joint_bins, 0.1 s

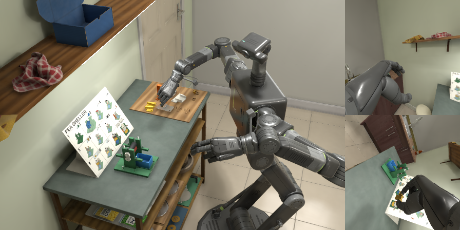R joints 108 96 -112 131 -96 38 142, 381 -322 209, 48 -14 -86, 43 90 9, 7, tips 16 30 124, 15 61 125, 7 44 69, -10 41 60, -21 40 55. L joints 84 118 -49 123 -70 41 -140, 334 419 508, 61 -45 -66, -80 -35 -50, 61, tips 15 -8 124, 24 -85 125, 6 -85 125, -10 -40 66, -21 -39 59. Torso joints 369. Base. Camera 557 1368 1382, -11 -80 -59, -99 16 -3

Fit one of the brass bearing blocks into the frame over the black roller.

125 110 129 124 111 125 154 0 128 128 128 128 128 128 128 128 128 128 128 128 128 128 128 128 128 128 128 128 128 128 164 128 128 128 128 128 128 128 128 128 128 128 128 128 128 128 128 128 128 128
